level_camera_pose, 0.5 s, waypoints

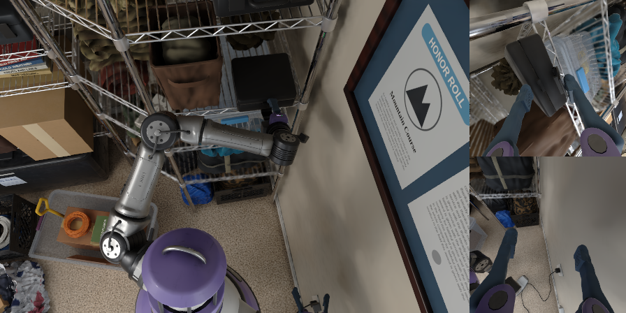R 259 1349 46, 6 61 79, 97 14 -18, 100. L 107 967 560, -8 55 83, -8 83 -55, 56. Camera 2257, -1 92 39, 100 1 0
R565837262506561579597514482100 L527742390492555583492583445056

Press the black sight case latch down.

L527736396485579559491559420056
